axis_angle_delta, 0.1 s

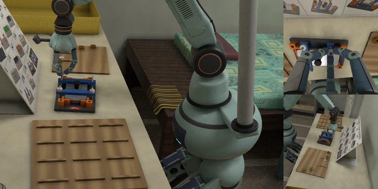R 462 -124 84, 0 -1 -100, -59 -81 1, 14, tips 0 -15 146, 13 7 146, -13 7 146. Base. Camera 607 1414 837, -25 -85 -47, -97 23 11

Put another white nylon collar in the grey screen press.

position: 0.0 0.0 0.0; rotation: 0.44 -0.49 0.75 0.6; gripper: 0.0; thumb: 0.0 0.2 0.0; index: -0.2 -0.1 -0.1; middle: 0.3 -0.1 -0.1
